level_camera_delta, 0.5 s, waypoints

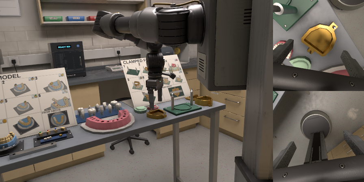R 508 39 854, 0 100 0, 100 0 -10, 110. L 79 308 984, 0 100 -1, -42 -1 -91, 110. Base. Camera 380, -1 24 97, 100 6 0

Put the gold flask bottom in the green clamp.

R501500500 L501543501500499500500
